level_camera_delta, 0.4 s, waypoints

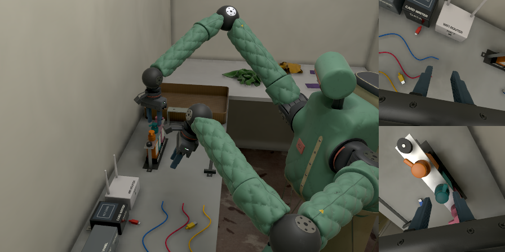R -153 776 1393, 0 100 0, -85 0 52, 42. L -51 744 1040, -42 91 5, -2 -7 100, 37. Camera 948, 0 50 87, 100 0 0

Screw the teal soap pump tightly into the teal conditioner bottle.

R500495500500440500500 L499500500
